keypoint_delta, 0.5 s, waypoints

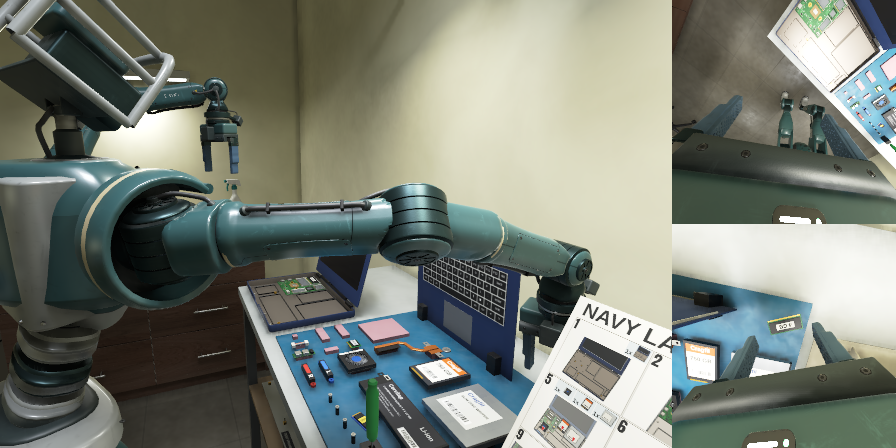R 379 397 613, 12 98 13, 71 0 -71, 76. L -324 83 1115, 0 100 0, 78 0 -63, 110. Base. Camera 490, 0 21 98, 100 1 0

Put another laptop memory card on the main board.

R500575504502500498502499498 L500500500 B500500500
